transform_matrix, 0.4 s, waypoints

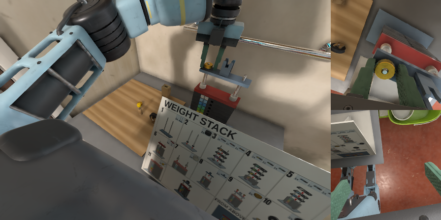R 280 -292 368, 0 0 -100, 0 -100 0, 110. L 591 84 305, 0 2 -100, 7 -100 -2, 32. Base. Head 27 48. Camera 173 36 515, 60 30 -74, 45 -89 0
right matrix: 1.000 0.000 -0.005 0.280 0.000 -1.000 0.004 -0.292 -0.005 -0.004 -1.000 0.368; gripper: 0.110
left matrix: 0.998 0.065 0.005 0.591 0.065 -0.998 0.017 0.084 0.006 -0.016 -1.000 0.305; gripper: 0.032
base: 0.000 0.000 0.000
head: 0.471 0.838

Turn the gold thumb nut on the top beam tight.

right matrix: 1.000 -0.001 0.001 0.280 -0.001 -1.000 0.001 -0.293 0.001 -0.001 -1.000 0.368
left matrix: 0.554 0.832 0.004 0.591 0.832 -0.554 0.018 0.084 0.017 -0.007 -1.000 0.304
head: 0.470 0.837
